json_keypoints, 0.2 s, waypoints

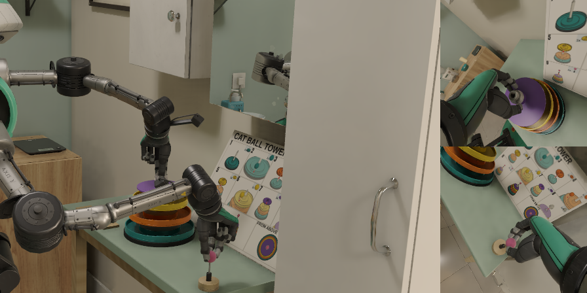R 548 -347 85, -1 0 -100, 74 67 -1, 18, tips 15 29 124, 24 62 125, 6 62 126, -10 41 57, -22 41 52. L 539 8 170, 1 -1 -100, -27 -96 1, 38, tips 15 -20 124, 24 -73 125, 6 -73 125, -10 -40 66, -22 -39 60. Base. Camera -13 -1717 696, 37 90 -24, 93 -37 5
{"right": {"points": [548.5, -346.6, 204.6, 533.6, -359.4, 84.7, 561.5, -333.9, 84.5], "thumb": [15.2, 29.4, 123.9], "index": [23.5, 62.0, 125.3], "middle": [6.3, 62.3, 125.6], "ring": [-9.9, 41.3, 56.9], "little": [-21.6, 40.5, 52.1]}, "left": {"points": [538.4, 9.2, 289.5, 531.3, -19.5, 169.7, 546.8, 36.3, 169.4], "thumb": [15.0, -20.2, 124.3], "index": [23.7, -73.1, 125.3], "middle": [6.2, -73.2, 125.4], "ring": [-10.2, -39.9, 65.7], "little": [-21.5, -38.8, 59.8]}, "base": [0.0, 0.0, 0.000]}

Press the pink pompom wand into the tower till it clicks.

{"right": {"points": [548.2, -346.2, 204.5, 538.7, -354.0, 84.6, 555.9, -338.3, 84.4], "thumb": [17.9, 53.3, 115.4], "index": [21.8, 50.6, 121.6], "middle": [5.7, 49.3, 120.1], "ring": [-9.9, 41.4, 56.4], "little": [-21.2, 40.6, 52.1]}, "left": {"points": [538.7, 8.9, 290.4, 533.1, -19.2, 170.4, 544.2, 37.3, 170.5], "thumb": [15.4, -20.0, 124.2], "index": [23.6, -72.7, 125.3], "middle": [6.1, -73.3, 125.4], "ring": [-10.2, -40.0, 65.4], "little": [-21.3, -38.9, 60.0]}}
